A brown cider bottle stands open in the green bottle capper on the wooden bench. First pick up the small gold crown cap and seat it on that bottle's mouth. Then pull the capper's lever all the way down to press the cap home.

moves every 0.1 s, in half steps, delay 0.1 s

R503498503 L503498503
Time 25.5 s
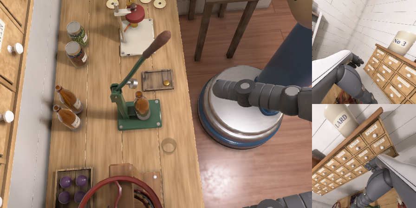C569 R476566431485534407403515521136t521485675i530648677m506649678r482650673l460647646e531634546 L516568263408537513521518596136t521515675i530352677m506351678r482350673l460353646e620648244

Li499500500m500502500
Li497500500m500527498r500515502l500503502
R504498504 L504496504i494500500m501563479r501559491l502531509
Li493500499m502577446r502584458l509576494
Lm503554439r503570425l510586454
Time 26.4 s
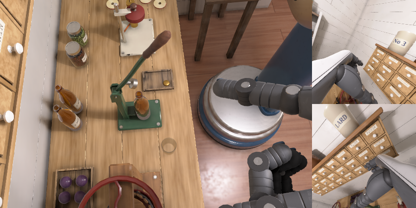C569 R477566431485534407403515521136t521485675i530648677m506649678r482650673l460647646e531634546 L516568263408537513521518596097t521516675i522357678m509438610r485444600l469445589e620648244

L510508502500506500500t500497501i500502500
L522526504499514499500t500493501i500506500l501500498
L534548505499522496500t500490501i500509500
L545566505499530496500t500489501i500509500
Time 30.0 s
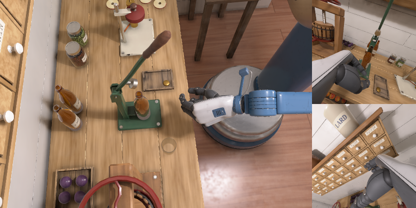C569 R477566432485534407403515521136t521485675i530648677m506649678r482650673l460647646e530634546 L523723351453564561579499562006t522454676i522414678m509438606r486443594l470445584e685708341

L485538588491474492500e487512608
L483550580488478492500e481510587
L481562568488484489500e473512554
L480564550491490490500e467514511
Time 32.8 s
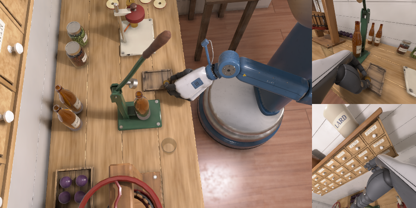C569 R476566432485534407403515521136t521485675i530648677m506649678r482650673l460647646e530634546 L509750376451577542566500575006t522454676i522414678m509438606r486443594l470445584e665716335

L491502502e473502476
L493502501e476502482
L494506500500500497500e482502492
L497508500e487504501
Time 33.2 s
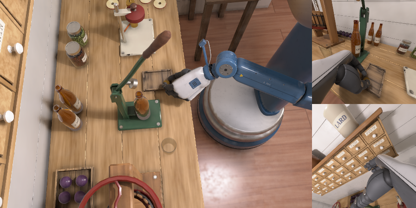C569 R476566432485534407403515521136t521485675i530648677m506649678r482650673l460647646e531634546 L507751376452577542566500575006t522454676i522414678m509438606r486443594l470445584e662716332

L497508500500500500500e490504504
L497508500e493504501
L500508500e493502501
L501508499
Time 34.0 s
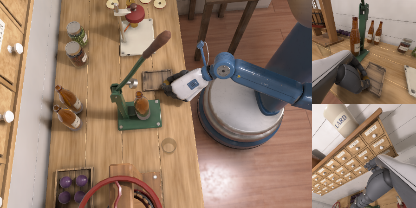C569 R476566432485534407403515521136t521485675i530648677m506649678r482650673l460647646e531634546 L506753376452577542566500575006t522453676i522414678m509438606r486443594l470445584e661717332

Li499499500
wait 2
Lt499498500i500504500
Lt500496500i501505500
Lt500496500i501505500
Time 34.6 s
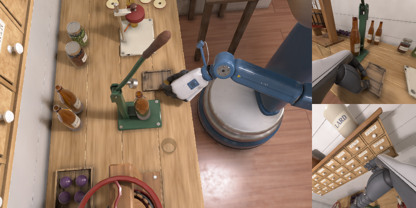C569 R476566432485534407403515521136t521485675i530648677m506649678r482650673l460647646e530634546 L506753376452577542566500575003t521452676i522417678m509438606r486443594l470445584e661717332

Lt500496500i501505500
Lt500496500i501505500
Li500505500
Lt500496500i500502500
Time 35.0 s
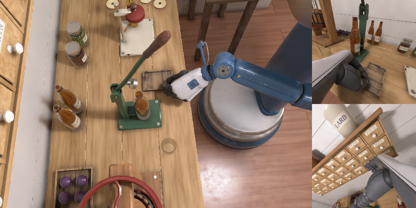C569 R476566432485534407403515521136t521485675i530648677m506649678r482650673l460647646e530634546 L506753376452577542566500575000t522447676i523422679m509438606r486443594l470445584e661717332

Lt500496500i500500499
Lt500498499i501505498m500500499r500500499
Lt500495498i501508498m500501495r500500496l500500497
Li501509498l501500496
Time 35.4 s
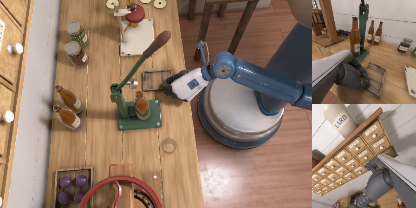C569 R476566432485534407403515521136t521485675i530648677m506649678r482650673l460647646e530634546 L506753376452577542566500575000t522447677i523422678m509438604r486443593l470445584e661717332

Lm500500495r500500496
Lm500500495r500500496l501499496
Lr500500496
Lt500496499i501505498m500500496r500500496l500499497
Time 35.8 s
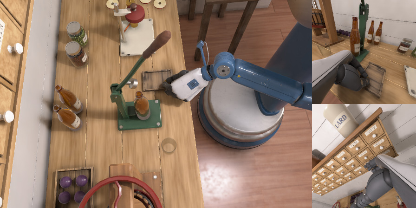C569 R476566432485534407403515521136t521485675i530648677m506649678r482650673l460647646e530634546 L506753376452577542566500575000t522447677i523423679m509439598r486443587l470444578e661717332

Lt500497499m500499497r499499497l500499498
Lm500499499r499498498
L504498499r499498500
Lm500500501l500500501
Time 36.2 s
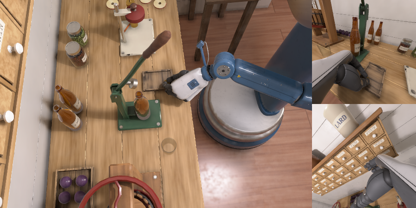C569 R476566432485534407403515521136t521485675i530648677m506649678r482650673l460647646e530634546 L506753376452577542566500575000t522448677i523424678m509438595r486442585l470443577e661717332

hold
hold
L503476497
L502452493
L497430479500502500500e478500469
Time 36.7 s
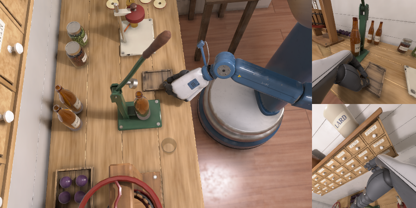C569 R476566432485534407403515521136t521485675i530648677m506649678r482650673l460647646e531634546 L506750376452577542566500575000t522448677i523424678m509438596r486441586l469443577e661717332

L494418463500506500500e469496444
L490414447500508500500t500495499e464490427
L489416437500508500500t500494498r500500499e462486419
L488416436500508500500t500493498i500506498m500500499r500499498l501500499e458482414
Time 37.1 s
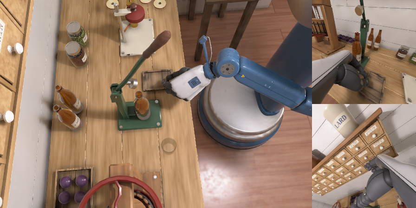C569 R476566432485533407403515521136t521485675i530648677m506649678r482650673l460647646e531634546 L505734368453577543568500573000t522448677i523424678m509438596r486441586l469443577e655715319

L488418436500510500500i501506498m500500497r500499497l501499498e457478413
L488416436500510500500m500499497l501499498e457474413
L490416434500508500500m500499497r500499498l500499498e458468414
L490416434500508500500e458464417
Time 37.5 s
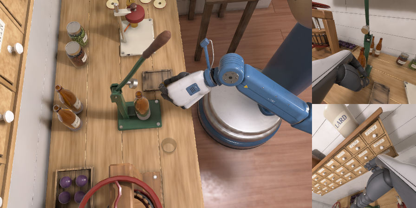C569 R476566432485534407403515521136t521485675i530648677m506649678r482650673l460647646e531634546 L502717354456577546572500569000t521448677i523423678m509437593r486441583l469442575e648709301

L488418436500508500500e459460418
L486422440500508500500e459460424
L485428444500508500500e460462434
L474446456500506500500e456472451
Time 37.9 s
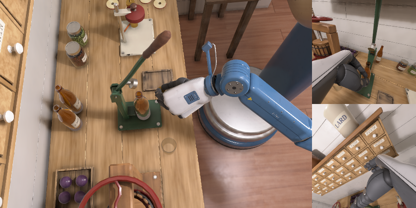C569 R476566432485534407403515521136t521485675i530648677m506649678r482650673l460647646e531634546 L499700341458577549576500565000t521448677i523423678m509436592r486440582l469441574e640701285

L462466470r500500499e451482469
L460484482t500495499i500505499m500501500r499500500
L466496492t500496499i500504499m500501502r500501502l501501502
L482500498m500501503
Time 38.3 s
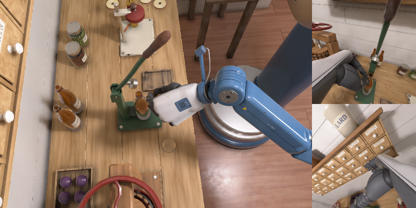C569 R476566432485534407403515521136t521485675i530648677m506649678r482650673l460647646e531634546 L491694335460577550577500563000t521448677i523423678m509437592r485440582l469441574e632698281

L496498501500500503500r500501502l501501502
Lm500500502r500500501
Lr500500501
L503498500m500500501r500500501l501500501
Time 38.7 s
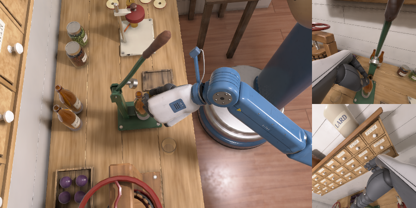C569 R477566432485534407403515521136t521485675i530648677m506649678r482650673l460647646e531634546 L490694335459576550578500563000t521448677i523423678m509438595r486441585l469442577e632698281

hold
L500500500
L496500501
L493498504
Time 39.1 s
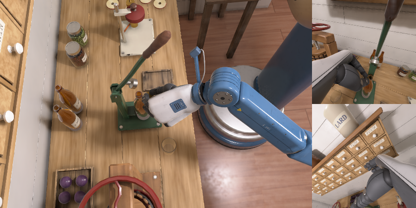C569 R476566432485534407403515521136t521485675i530648677m506649678r482650673l460647646e531634546 L489695335459576550578500563000t521448677i523423678m509438596r486441586l470443578e631698282

L493498504
L493500504
L493500504
L493500504
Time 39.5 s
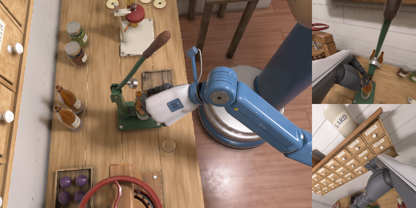C569 R476566432485534407403515521136t521485675i530648677m506649678r482650673l460647646e531634546 L487695336459576550578500563000t521448677i523423678m509438596r486441586l470443578e629699282

L493500504
L491500505
L491498505
L493498504
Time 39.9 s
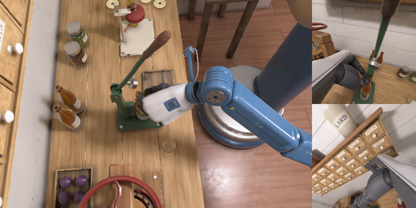C569 R476566432485534407403515521136t521485675i530648677m506649678r482650673l460647646e531634546 L485695336459576550578500563000t521448677i523423678m509438596r486441586l470443578e626700283

L493500504
L493500504
L493498504
L493498504
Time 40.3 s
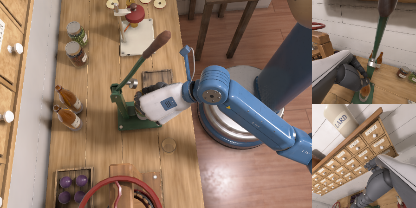C569 R476566432485534407403515521136t521485675i530648677m506649678r482650673l460647646e531634546 L482696337459576550578500563000t521448677i523423678m509438596r486441586l470443578e624700284

L493500504
L493502504
L494502503
L496504501
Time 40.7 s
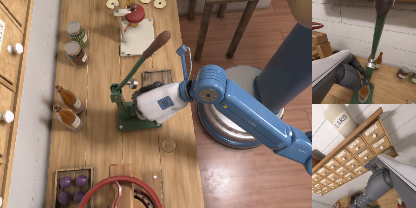C569 R476566432485534407403515521136t521485675i530648677m506649678r482650673l460647646e531634546 L480696338459576550578500563000t521448677i523423678m509438596r486441586l470443578e622701285

L499508501
L501510501
L503510500
L503508500
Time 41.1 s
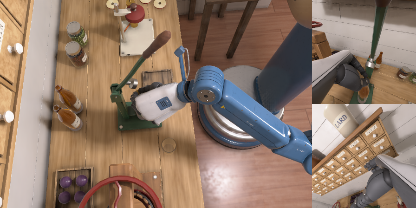C569 R476566432485534407403515521136t521485675i530648677m506649678r482650673l460647646e531634546 L480698338459576550578500563000t521448677i523423678m509438596r486441586l470443578e623701286

L503498500
hold
hold
hold
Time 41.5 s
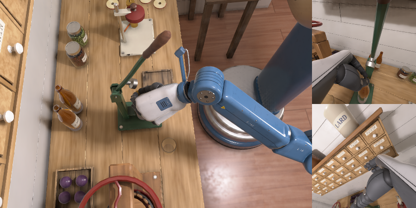C569 R476566432485534407403515521136t521485675i530648677m506649678r482650673l460647646e531634546 L480698338459576550578500563000t521448677i523423679m509438596r486441586l470443578e623701286

hold
hold
L503496500t500496499m500500501
Lt500498499i500502499m500500502r500501502l501501501
L503494500t500502500i499496500m500500503r500500503l501502503
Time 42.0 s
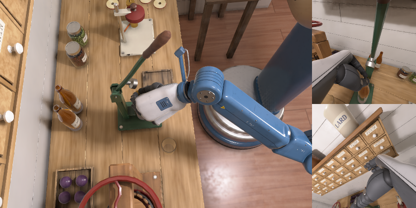C569 R476566432485534407403515521136t521485675i530648677m506649678r482650673l460647646e531634546 L480698338459576550578500563000t521448677i523423678m509438597r486441586l470443578e623701286

Lt500505500i499491500m500498505r500499505l500501506
L501494501t500506500i499491500m500498505r500499505l500501505
L501494501m500500503r500500503
L503492500m500501502r500501502l500500502
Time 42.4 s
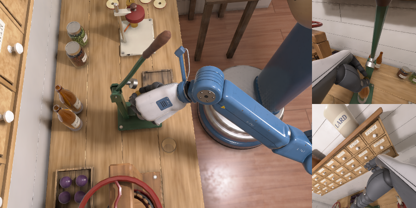C569 R476566432485534407403515521136t521485675i530648677m506649678r482650673l460647646e531634546 L480698338459576550578501563006t521453677i522415678m509436602r486441591l470445583e622701286

L504488499
L512478492m500501502r500501501
L522470480504500502500r500501501
L543474461507500505500m500501501
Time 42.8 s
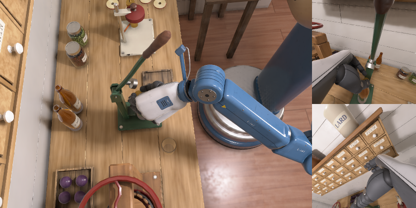C569 R476566432485534407403515521136t521485675i530648677m506649678r482650673l460647646e531634546 L481695337459576550577500563007t521454676i522414678m509437605r486442593l469444585e624700284

L563486447509500508500
L567492446511502509500
L561494451509502508500
L549496459508500506500
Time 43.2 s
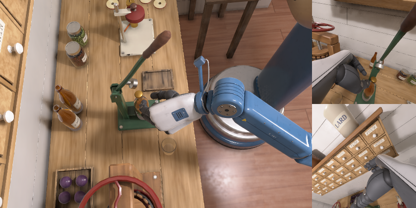C569 R477566432485533407403515521136t521485675i530648677m506649678r482650673l460647646e531634546 L493691327455570555578500563007t521454676i522414678m509438605r486443594l469444585e644695279

L536498468507500505500
L521498484e529486490
hold
L503498500
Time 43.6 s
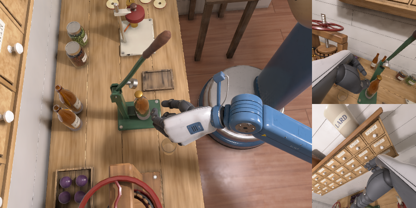C569 R476566432485534407403515521136t521485675i530648677m506649678r482650673l460647646e531634546 L499691321453567558578500563007t521454676i522414678m509438605r486443594l469444585e653692277

hold
hold
hold
L503498503
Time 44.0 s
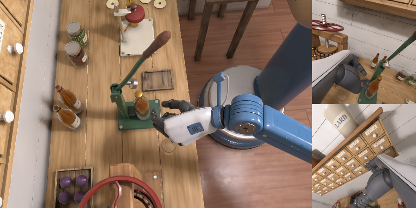C569 R476566432485534407403515521136t521485675i530648677m506649678r482650673l460647646e530634546 L499691321453567558578500563007t521454676i522414678m509438605r486443594l469444585e653692277

L504498504
hold
hold
hold
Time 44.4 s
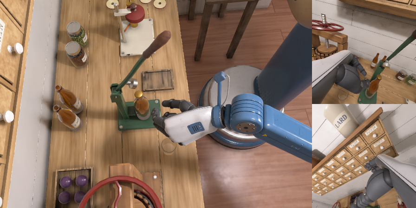C569 R476566432485534407403515521136t521485675i530648677m506649678r482650673l460647646e531634546 L499691321453567558578500563007t521454676i522414678m509438605r486443594l469444585e653692277

Lt500502501i500496501m500500501
Lt500514503i499481504m499502514r499500504l501501501
Lt499536504i502464504m497483547r499499534l502504518
Lt500549500i505453500m495442566r495464571l499487553
Lt501545495i506462496m496424553r495423571l492444566
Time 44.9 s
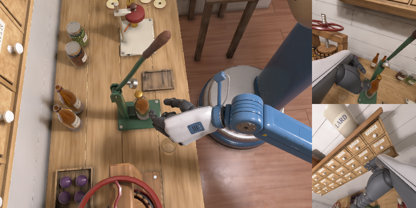C569 R477566432485534407403515521136t521485675i530648677m506649678r482650673l460647646e531634546 L499691321453567558578500563049t521479681i523386683m507432640r486445616l471448597e653692277

Lt501528494i506474494m500441522r497422541l486413541
Lm502471503r501451508l492426506
Li502494498m501484499r502478498l498462490
Lt500501500r501486498l501487493
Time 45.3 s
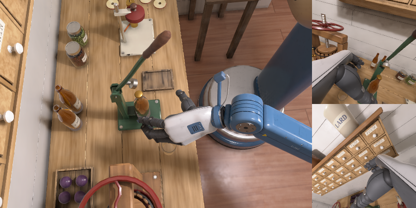C569 R476566432485534407403515521136t521485675i530648677m506649678r482650673l460647646e531634546 L499691321453567558578500563136t522515675i529357679m506359678r482362674l459361650e653692277

Lm500494500
L503490503t500491502i500499500m500506501r500503499l500504502
L503468506500504503500t500487502i500503500m500510501r500510500l500508504
L502442509501510504500t500488501i500507500m500512500r500511500l500509504
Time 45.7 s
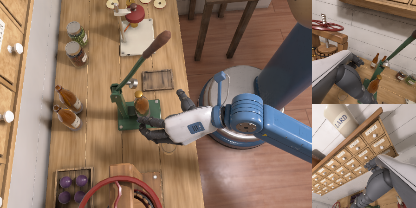C569 R476566432485534407403515521136t521485675i530648677m506649678r482650673l460647646e531634546 L499690322453567558578500563134t522511676i530356678m506355678r483355673l461361650e652692276

L502416511501514507500t500491500i500509500m500510500r500510500l500508503
L501400513500518508500t500491499i500509499m500510499r500510500l500509503
L499394514501520510500t500490500i500509500m500510500r500510500l500508502
L499394514502524511500t500490500i500510500m500511500r500510500l500508501e460440440
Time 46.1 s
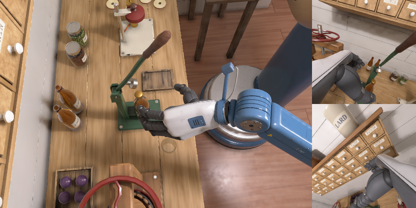C569 R476566432485534407403515521136t521485675i530648677m506649678r482650673l460647646e531634546 L499672324457564563584504554106t522497677i529368678m506370678r483369673l461372654e645683266

L498394513501528513500t500490500i500510500m500511500r500511500l500509500
L497396508501532513500t500490500i500510500m500511500r500511500l500509500
L495408507504534513500t500490500i500510500m500511500r500511500l500510500
L496422504504534513500t500490500i500510500m500511500r500510500l500505500
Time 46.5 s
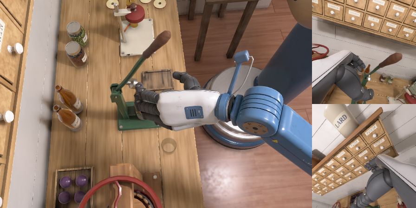C569 R476566432485534407403515521136t521485675i530648677m506649678r482650673l460647646e530634546 L498650327466561571593511535081t522484677i529381678m506384678r483383673l461384655e638669254

L493434501502534511500t500490500i500510500m500511500r500511500l500505500
L492446500502534511500t500491500i500510500m500505500r500505500l500504500
L492456497502534511500t500498500i500505500m500504500r499504500
L492462497504534510500t500497500i500504500
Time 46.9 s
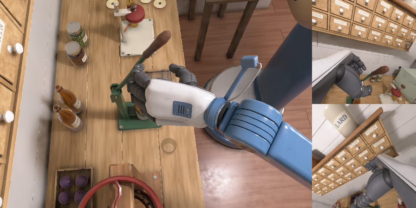C569 R476566431485534407403515521136t521485675i530648677m506649678r482650673l460647646e530634546 L497637327481559579598519510057t522472677i529394678m506395678r483393673l461391655e630661250

L492464497504534510500t500497499i500503499m500502499r500502500
L492464497502534511500t499500500i500501500m499500500
L492464497502534511500t499500500m500499500
L490464498504534510500
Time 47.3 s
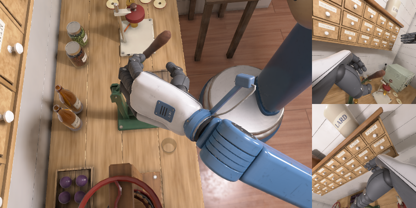C569 R476566431485534407403515521136t521485675i530648677m506649678r482650673l460647646e530634546 L496630327497557582595526485053t521471676i529396678m505397678r482395673l461392655e616662251

L492466500502534509500t500499500
L492466500501534510500
L492464500501532510500
L494466505501534510500
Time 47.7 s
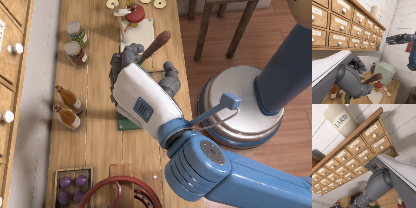C569 R476566431485534407403515521136t521485675i530648677m506649678r482650673l460647646e530634546 L494623326515556581586533462054t521471677i529396678m506396678r482395673l461392655e599662255

L498470513501534510500
L504486529500530508500m500501500
L515516553500520506500
L526538568500512503500
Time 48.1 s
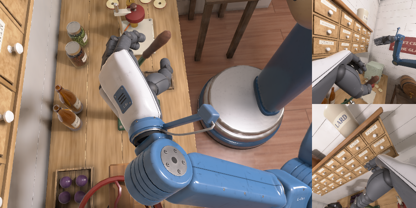C569 R476566431485534407403515521136t521485675i530648677m506649678r482650673l460647646e530634546 L494619330529558576573538443054t521471677i529396678m506396678r482395673l461392655e586662260

L529542565
L525536552
L520528541
L514518528
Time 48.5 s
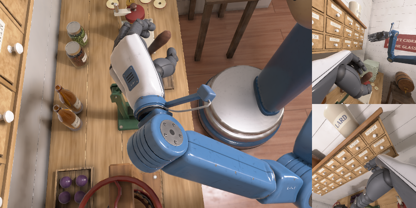C569 R477566432485534407403515521136t521485675i530648677m506649678r482650673l460647646e531634546 L500628342532558575570539440053t521471677i529396678m506397678r482395673l461392655e590669263

L506508513
hold
L501498501
hold
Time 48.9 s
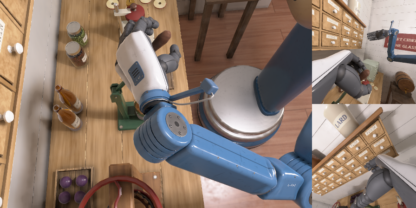C569 R476566432485534407403515521136t521485675i530648677m506649678r482650673l460647646e530634546 L500630345532558575571539441053t521471677i529396678m506397678r482395673l461392655e590670263

L504498502t500498500i500504500m500503500r500503500l500503500
Lt500495500i500506500m500505500r500505500l500505500
L505500503500500503500i500506500r500505500l500505500
L505500503t500496500i500506500m500505500r500505500l500505500
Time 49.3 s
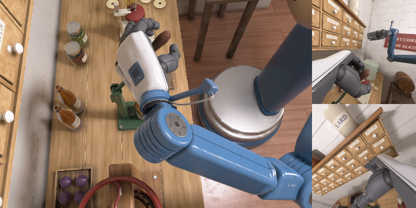C569 R477566432485534407403515521136t521485675i530648677m506649678r482650673l460647646e530634546 L501630345531558575570539441045t521467677i529401678m506401678r483400673l461397655e591670263

Lt500496500i500506500m500505500r500505500l500505500
L506498500t500496500i500506500m500505500r500505500l500505500
L507500502t500496500i500506500m500505500r500505500l500505500
L507500502500500503500t500496500i500506500m500505500r500505500l500505500
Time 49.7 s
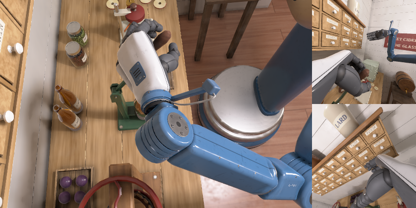C569 R476566432485534407403515521136t521485675i530648677m506649678r482650673l460647646e530634546 L501630345531558575570540441034t521463677i529409678m506407678r483406673l461403655e592670263

L507500502t500496500i500507500m500505500r500505500l500505500
L510502502500500503500t500495500i500507500m500505500r500505500l500505500
L515506502500500506500t500495500i500507500m500505500r500505500l500505500
L531516505498500513500t500495500i500507499m500505500r500501500l500505500e528512499
